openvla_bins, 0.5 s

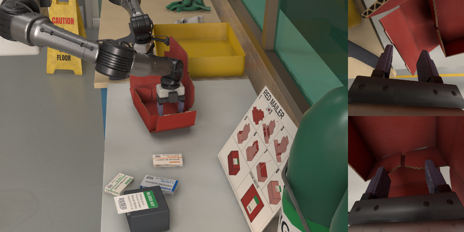R -13 -21 1925, 0 86 50, 96 -13 23, 66. L -112 -221 2136, 11 80 59, -30 60 -74, 46. Camera 1827, 1 -87 -50

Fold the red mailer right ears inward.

128 128 128 128 128 128 180 123 115 154 112 65 102 126
